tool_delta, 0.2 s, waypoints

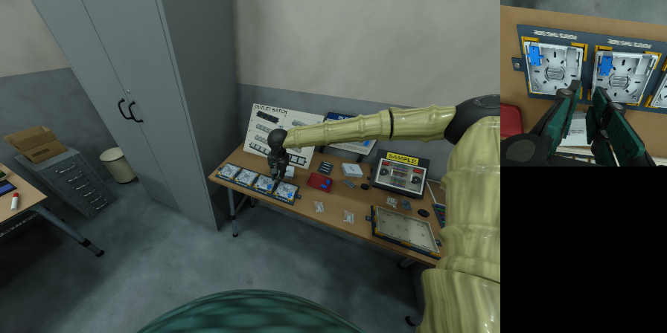R 135 558 585, 12 98 16, -80 0 60, 19. Base. Camera 1435, 0 65 76, 100 0 0

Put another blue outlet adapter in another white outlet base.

R482476500504500518502 B500500500
